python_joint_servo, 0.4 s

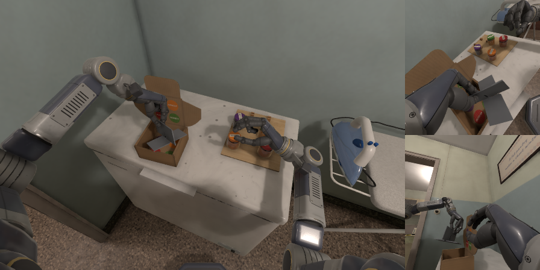R joints 21 19 -4 72 111 -86 -61, 495 -109 213, 6 98 -21, 49 15 86, 12, tips 16 35 123, 23 62 125, 6 62 124, -10 40 65, -21 39 58. L joints 40 73 -69 74 87 -76 -11, 560 143 196, -23 -10 -97, -71 70 10, 0, tips 14 -38 124, 23 -49 125, 7 -52 125, -10 -43 56, -22 -41 51. Torso joints 651. Base. Head 0 49. Camera 111 1 658, 65 0 -76, 0 -100 0
right.servo_j([0.373, 0.326, -0.063, 1.259, 1.946, -1.506, -1.058])
right.gripper.move(0.012)
right.move_thumb(0.016, 0.035, 0.123)
right.move_index(0.023, 0.062, 0.125)
right.move_middle(0.006, 0.062, 0.124)
right.move_ring(-0.010, 0.040, 0.065)
right.move_little(-0.021, 0.039, 0.058)
left.servo_j([0.690, 1.272, -1.209, 1.286, 1.510, -1.333, -0.194])
left.gripper.move(0.000)
left.move_thumb(0.014, -0.038, 0.124)
left.move_index(0.023, -0.049, 0.125)
left.move_middle(0.007, -0.052, 0.125)
left.move_ring(-0.010, -0.043, 0.056)
left.move_little(-0.022, -0.041, 0.051)
torso.move(0.651)
base.move(0.000, 0.000, 0.000)
head.move(0.001, 0.863)

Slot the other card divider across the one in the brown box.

right.servo_j([0.373, 0.326, -0.064, 1.262, 1.945, -1.505, -1.056])
right.gripper.move(0.019)
right.move_thumb(0.015, 0.030, 0.125)
right.move_index(0.023, 0.064, 0.126)
right.move_middle(0.006, 0.064, 0.125)
right.move_ring(-0.010, 0.040, 0.066)
right.move_little(-0.021, 0.039, 0.060)
left.servo_j([0.510, 1.294, -1.153, 1.164, 1.630, -1.400, -0.249])
left.move_thumb(0.019, -0.060, 0.115)
left.move_index(0.022, -0.045, 0.123)
left.move_middle(0.005, -0.043, 0.120)
head.move(0.002, 0.861)
